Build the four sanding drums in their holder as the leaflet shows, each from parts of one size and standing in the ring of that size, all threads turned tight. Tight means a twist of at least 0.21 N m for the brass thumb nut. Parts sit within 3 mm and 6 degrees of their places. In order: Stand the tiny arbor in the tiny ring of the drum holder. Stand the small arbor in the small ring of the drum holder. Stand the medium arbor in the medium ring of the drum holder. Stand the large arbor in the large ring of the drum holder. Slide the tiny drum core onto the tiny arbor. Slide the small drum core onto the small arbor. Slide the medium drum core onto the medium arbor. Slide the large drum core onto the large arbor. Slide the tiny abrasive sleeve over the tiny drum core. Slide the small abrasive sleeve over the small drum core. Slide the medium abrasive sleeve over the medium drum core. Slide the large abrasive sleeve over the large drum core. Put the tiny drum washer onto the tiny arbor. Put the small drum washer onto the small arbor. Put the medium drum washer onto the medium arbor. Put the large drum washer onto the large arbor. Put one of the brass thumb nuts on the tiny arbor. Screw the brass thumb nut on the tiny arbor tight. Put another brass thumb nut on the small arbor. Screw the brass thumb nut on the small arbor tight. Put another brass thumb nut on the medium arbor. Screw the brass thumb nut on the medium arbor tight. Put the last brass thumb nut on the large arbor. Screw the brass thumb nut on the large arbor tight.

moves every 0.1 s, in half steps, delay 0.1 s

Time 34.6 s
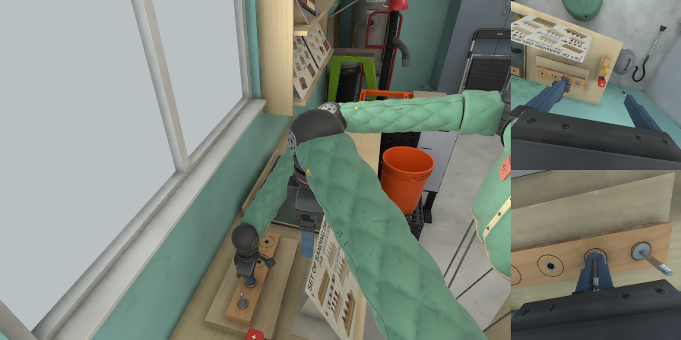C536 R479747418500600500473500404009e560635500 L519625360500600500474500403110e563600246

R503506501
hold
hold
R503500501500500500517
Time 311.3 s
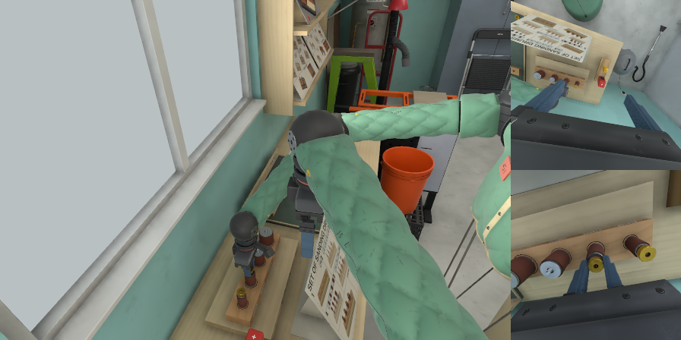C536 R479734418500600500459500409027e566650508 L519625359500600500474500403110e563600246

R503496501500608500500
R503496501500606500500
R503496503500608500500e501528482
R503496503501610502500
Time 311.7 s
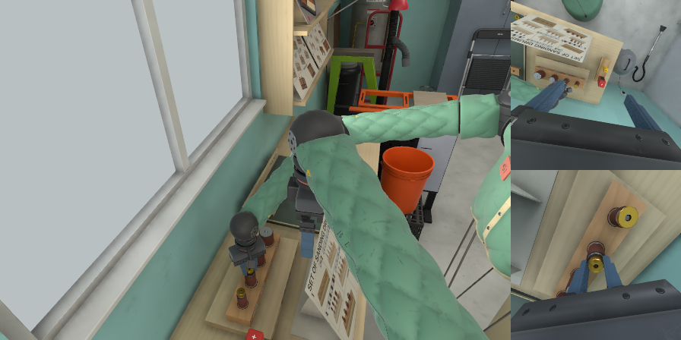C536 R479734418500600500410500457027e566653508 L519625359500600500474500403110e563600246

R503496503501612502500
R503496501500610500500
R503496501501610502500
R503496501501610502500
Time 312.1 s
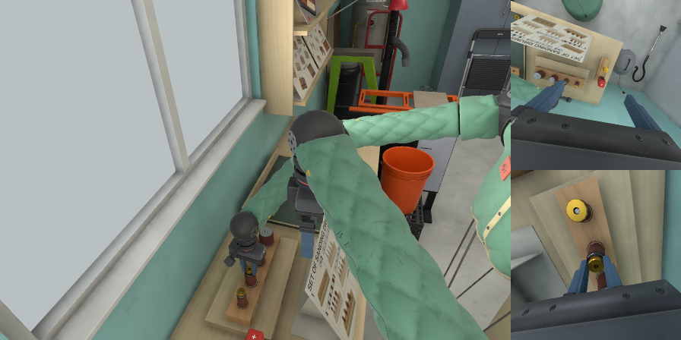C536 R479734418500600500412500548027e568658508 L519625359500600500474500403110e563600246

R503496503500610500500
R503496503500612500500
R503496503501610502500
R503496501503612501500e501532473
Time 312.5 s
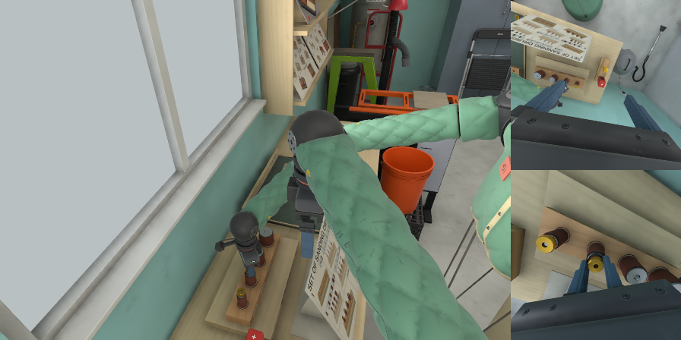C536 R479734418500600500477500597027e569662508 L519625359500600500474500403110e563600246

R503496501502612499500
R503496501500610500500
R503496503498612501500
R504496500500610500500
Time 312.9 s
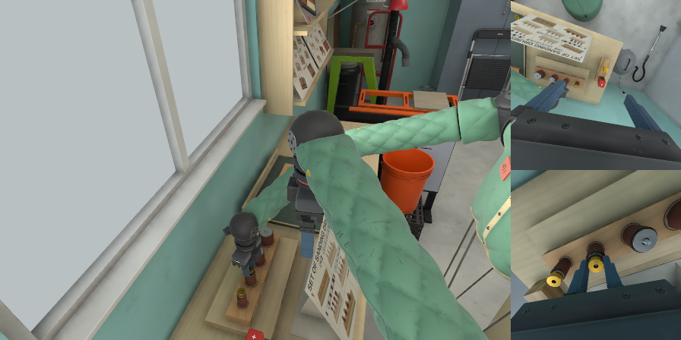C536 R479734418501600500558499582027e571668506 L519625359500600500474500403110e563600246

R503498501500612500500
R503498501500610500500
R503498501500612500500
R503496501500612500500
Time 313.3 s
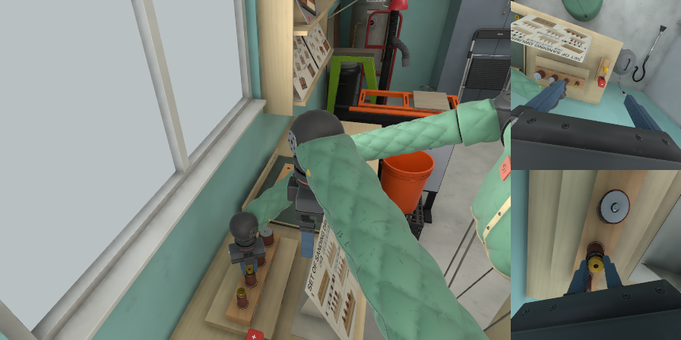C536 R479734418501600500599499512027e573674504 L519625360500600500474500403110e563600246

R503496501500594500500
R503496501500548500500
hold
hold
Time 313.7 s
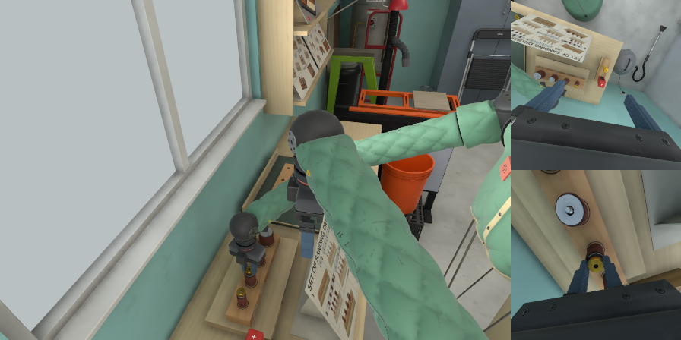C536 R479734418501600500586499450027e575680502 L519625359500600500474500403110e563600246

R503496501500500500510
hold
hold
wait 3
R503496501501498502500
